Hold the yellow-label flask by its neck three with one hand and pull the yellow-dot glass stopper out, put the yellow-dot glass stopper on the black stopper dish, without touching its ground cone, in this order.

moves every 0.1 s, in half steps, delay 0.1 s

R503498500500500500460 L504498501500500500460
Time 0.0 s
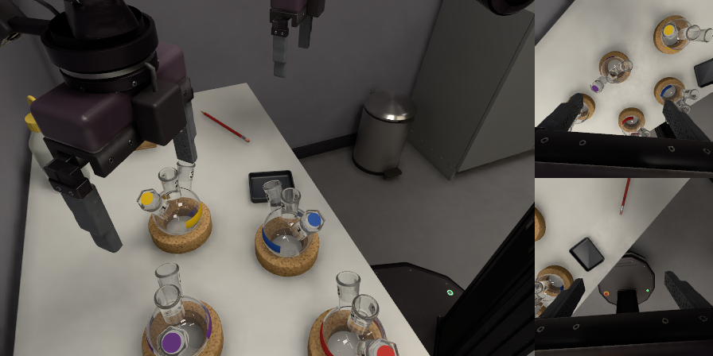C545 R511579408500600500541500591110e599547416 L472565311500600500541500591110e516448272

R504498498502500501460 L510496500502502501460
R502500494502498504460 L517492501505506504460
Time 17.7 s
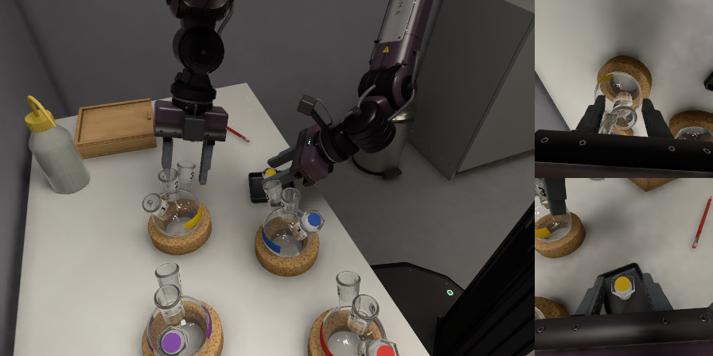C545 R500625380426565516521500598050e570531432 L464612362483591462594527522050e507501341

R505460504 L508464512
R507442503e485474537 L510452516
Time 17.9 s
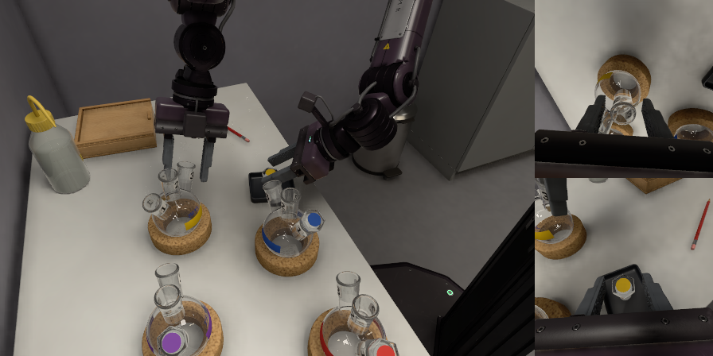C545 R501623380426565516521500598050e570530434 L465610363483591462594527522050e506500340

R515426507e485466547 L512434520
R524420509e490466551 L512424520
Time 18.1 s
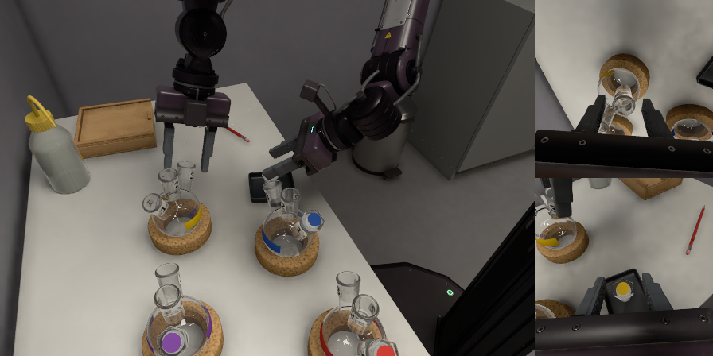C545 R501617380426565516521500598050e569527438 L466605364483591462594527522050e505496339

R526426509 L513426519
R522438508 L511438514
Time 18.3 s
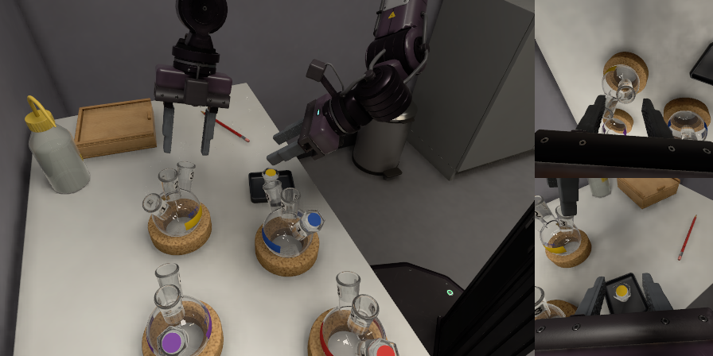C545 R504608381426565516521500598050e567523444 L466597367483591462594527522050e503491338

R516456505 L508456509
R510472503 L506472505e500480513
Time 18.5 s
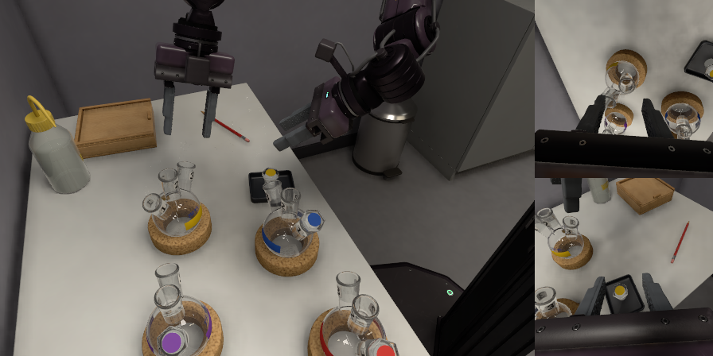C545 R506601382426565516521500598050e567520448 L468590369483591462594527522050e502487337

R504486501
hold
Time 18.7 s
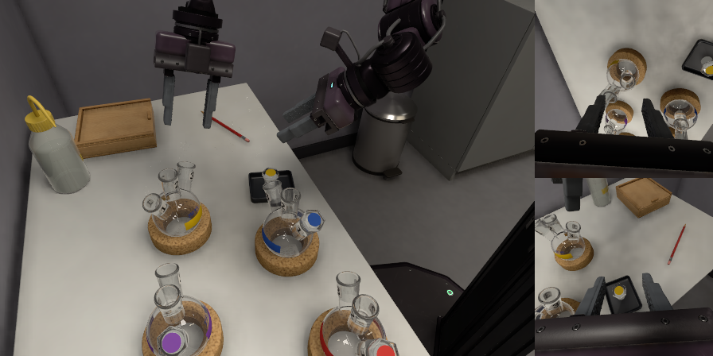C545 R507598383426565516521500598050e567519450 L468587369483591462594527522050e501485338

R503500500 L503498500
hold
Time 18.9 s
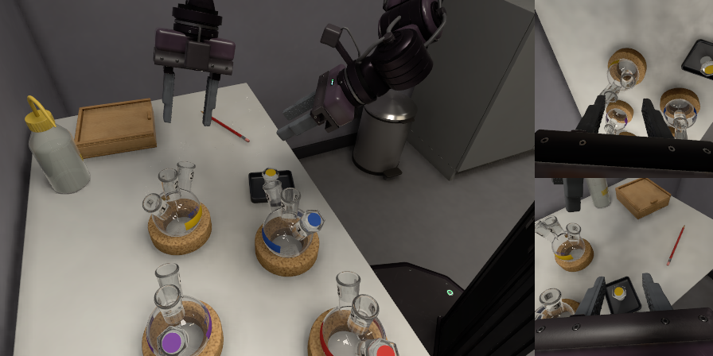C545 R507598383426565516521500598050e567518450 L468586369483591462594527522050e501484338

hold
hold
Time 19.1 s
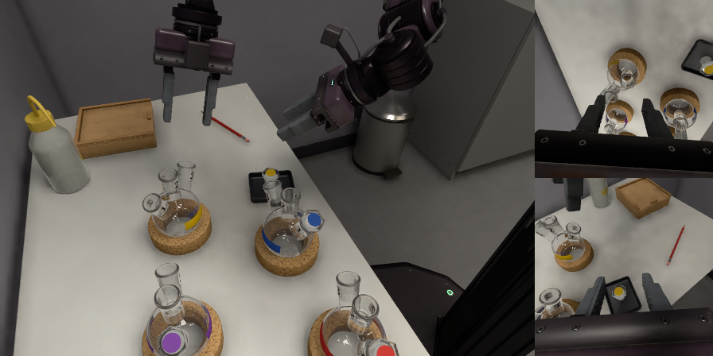C545 R507598383426565516521500598050e567518450 L468586370483591462594527522050e501484338

hold
hold
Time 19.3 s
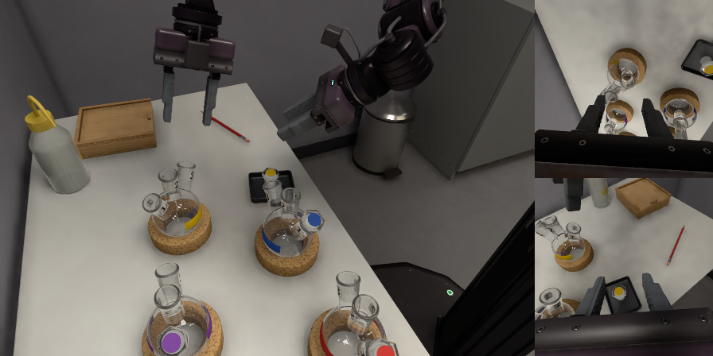C545 R507598383426565516521500598050e567518450 L468586370483591462594527522050e501484338

hold
hold
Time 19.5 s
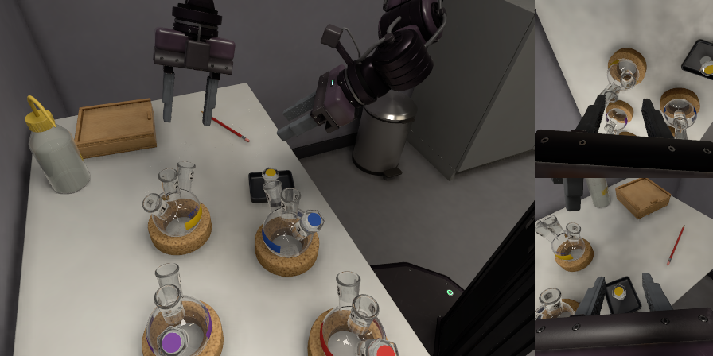C545 R507598383426565516521500598050e567518450 L468586370483591462594527522050e501484338

done
